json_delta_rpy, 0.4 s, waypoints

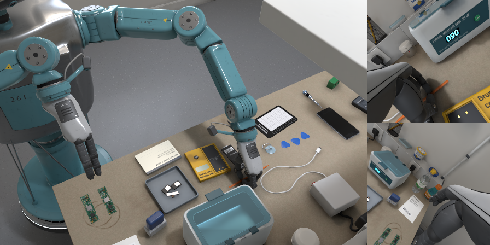R 565 51 253, 0 0 -100, 100 0 0, 96, tips 15 -12 123, 21 106 124, 4 106 125. L 675 436 -4, -1 -12 -99, -100 -1 1, 0, tips 17 -36 106, 19 -55 108, 6 -45 63. Camera 1069 -4 846, -59 35 -73, 50 86 1

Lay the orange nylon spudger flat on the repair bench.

{"right": {"position": {"x": 0.1, "y": 0.1, "z": -0.1}}, "left": {"position": {"x": 0.1, "y": -0.3, "z": -0.3}, "rotation": {"roll": -0.1, "pitch": 0.1, "yaw": 0.1}, "grip": 0.11, "thumb": {"thumb_x": 0.5, "thumb_y": 7.1, "thumb_z": 1.0}, "index": {"index_x": -1.0, "index_y": -8.7, "index_z": 0.0}, "middle": {"middle_x": 0.0, "middle_y": 1.8, "middle_z": 10.2}}}
